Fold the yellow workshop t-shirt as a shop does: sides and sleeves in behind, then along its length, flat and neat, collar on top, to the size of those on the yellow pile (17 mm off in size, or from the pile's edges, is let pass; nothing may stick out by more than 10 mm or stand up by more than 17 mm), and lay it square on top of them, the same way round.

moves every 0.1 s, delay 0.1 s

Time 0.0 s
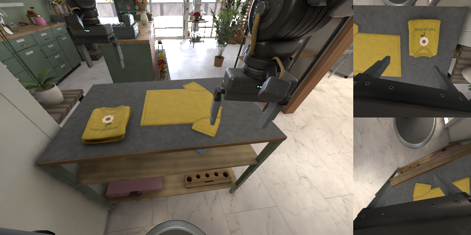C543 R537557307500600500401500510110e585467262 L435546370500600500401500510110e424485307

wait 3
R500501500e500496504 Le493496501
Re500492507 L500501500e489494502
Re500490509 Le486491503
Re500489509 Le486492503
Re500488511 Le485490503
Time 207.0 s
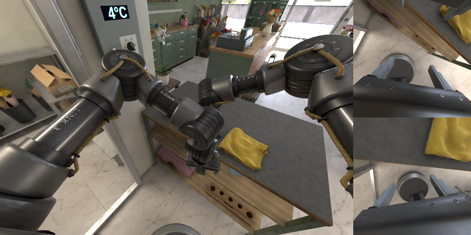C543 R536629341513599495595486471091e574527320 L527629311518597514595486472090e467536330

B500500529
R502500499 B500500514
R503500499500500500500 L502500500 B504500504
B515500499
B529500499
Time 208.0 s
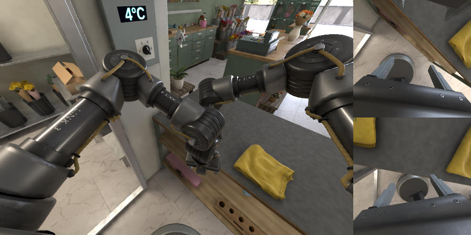C543 R537629341513599496595486471091e574527320 L527629311518597514595486472090e468536330

B565500500
R500500501 B559500500
B551500500
B540500500
B529500500
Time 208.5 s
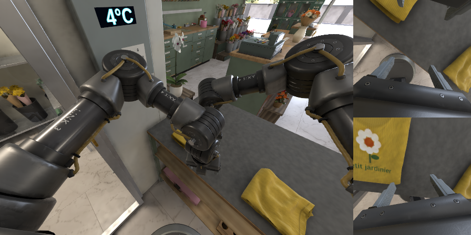C543 R537629340513599495595486471091e574527318 L527629310518597513595486472090e467536328

B514500500
B504500495
B499500485
B499500470
R502500500 B500500455
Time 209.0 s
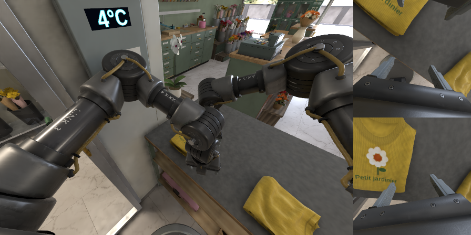C543 R537629341513599495595486471091e574527320 L528629311518597514595486472090e468536330

L502501501500500500500 B500500442
R503501500 B500500434
B500500427
L501499498 B500500423
L501499499 B500500422
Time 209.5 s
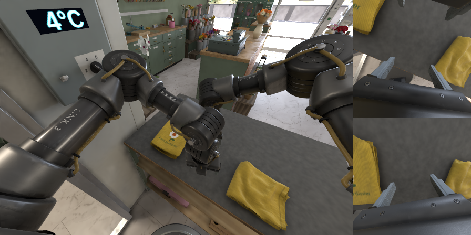C543 R537629341513599495595486471091e575527320 L527629311519597514595486472090e468536330

B500500423
B500500429
B500500435
B500500445
B500500458
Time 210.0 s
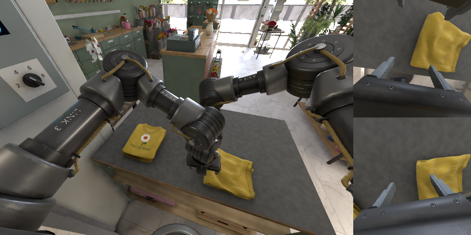C543 R537629341513599495595486471091e574527320 L528629311518597514595486472090e467536330

R499500501 B500500473
R498500501 L498500501 B500500487
R497500501 L497500501
hold
hold
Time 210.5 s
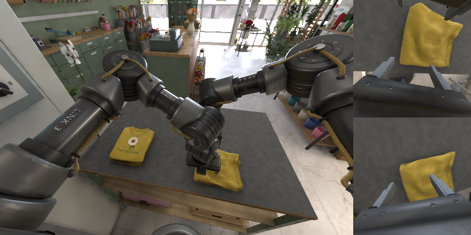C543 R537629341513599495595487471091e574527320 L527629311518597514595486472090e467536330

hold
hold
R498504501500500500497 L498504501500500500497
R496508502 L496508501
R494511502 L495511501
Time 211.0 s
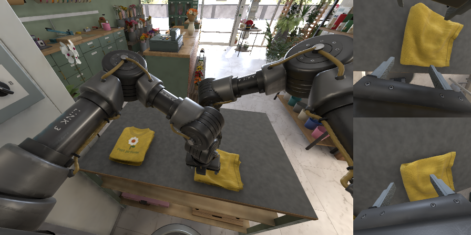C543 R536629341513599495595486471091e574528320 L527629311519597514595486472090e467537330

R495510502501499501497 L496511501500500501500
R496510502 L496511501
R497510502501499501497 L497510501501499501500
R496510501 L497510501501499500497
R496509501500500500497 L497510501
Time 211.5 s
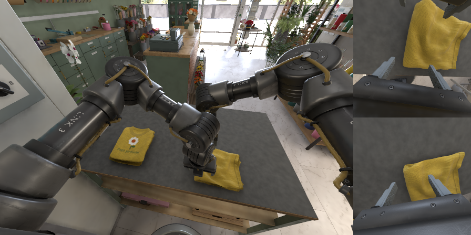C543 R534635342512599496595488472082e572532321 L525634312517597514595487472087e467541331

R497509501500500500500 L498510501500500500497
R499509501500500500497 L499509501500500501500
R500509500 L500509500500500501497
R500509500500500500497 L500509499
R500509500 L500509500500500500497
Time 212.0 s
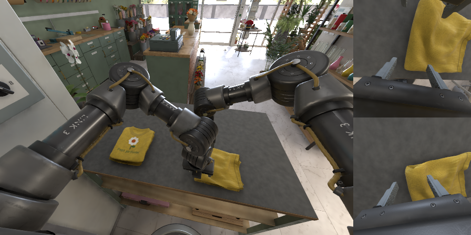C543 R533639343512599496595488472076e570535322 L524639312517597515595488472078e467545331

R499508500500499500497 L499508500
R500508500 L499508500500500500497
R500508499500500500497 L500508499
R500508499 L501508500500500500497
R500508500501500500497 L501508500
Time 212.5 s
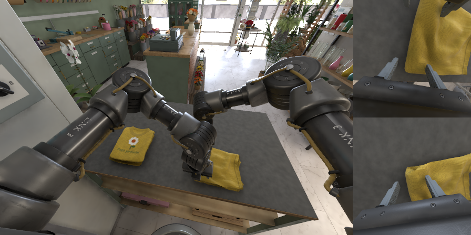C543 R533643343512599496595488473067e570539323 L524643312517598515595488472072e468548331

R500508500 L500508500500500500497
R500508500500500500497 L499507500
R500505500 L500505500500500500497
R500502500500500500497 L500502500
L500500500500500500497
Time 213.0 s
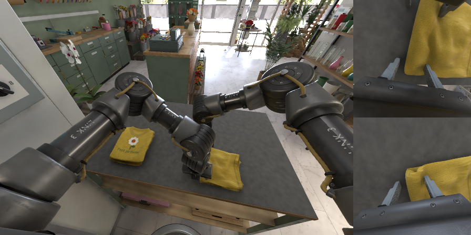C543 R533647343512599497595488473061e569542323 L524647312517598515595488472063e468551331

R500500500500500500497
L500500500500500500497
R500500500500500501497
L500500500500500500497
R500500500500500500497
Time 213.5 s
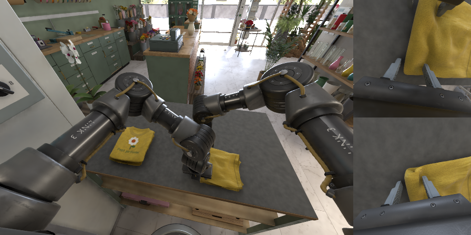C543 R533647343512599497595488473052e570542323 L524647312517598515595488472057e468551331

L499500500501500500497
R499500500500500500497 L499500500
L499500500500500500497
hold
L500500500500500500497
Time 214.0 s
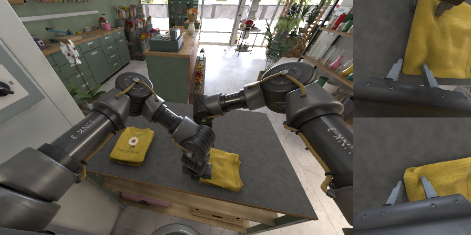C543 R533647343512599497595488473047e570542323 L524647312517597515595488472048e468551331

hold
L500500500500500500497
R500500500500500500497
hold
hold
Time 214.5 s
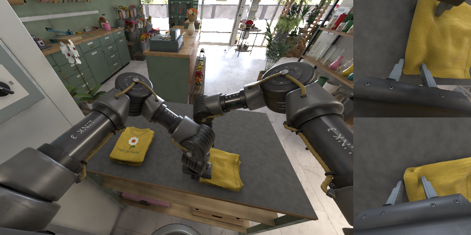C543 R533647343512599497595488473047e570542323 L524647312517597515595488472042e468551331

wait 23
R500501500 L500501500
R500502500 L500502500
R500504500 L500503500
R500504500 L500503500
R500504500
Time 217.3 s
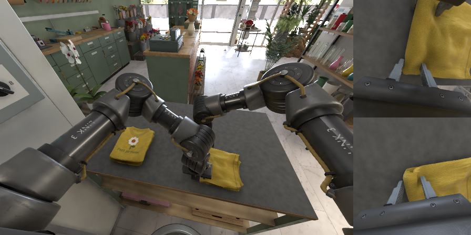C543 R533648343512599497595488473044e570542323 L524647312517597515595488472042e468552331

R500504500 L500502501
hold
hold
L500502501
L500503501
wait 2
R500503500500500501497 L500502501500500500497
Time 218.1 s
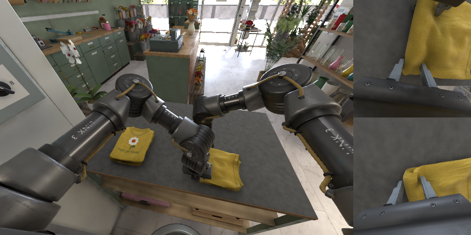C543 R534648343512599497595487473044e569543324 L525648312517597515595487472042e468552332

R500503500500500500500 L501502501500499500500
R501503500499500499500 L501503500500499499500
R501504500499500499497 L501503500500499499497
R501503500499500499500 L500503501499500498500
R500503500499500498497 L500503501499500498497
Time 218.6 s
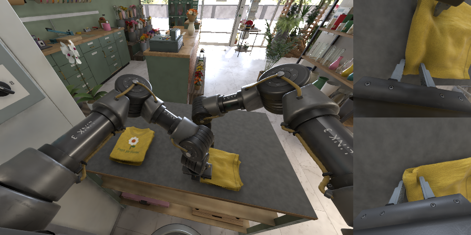C543 R534648343514599496595485473039e568543324 L525648312519597515595485473037e467553332

R501504500499500498500 L501503501499500498500
R500504500499500499497 L501503500500500499497
R501503500500500499500 L501503501500500499500
R500504500500500499497 L500503501500500499497
hold
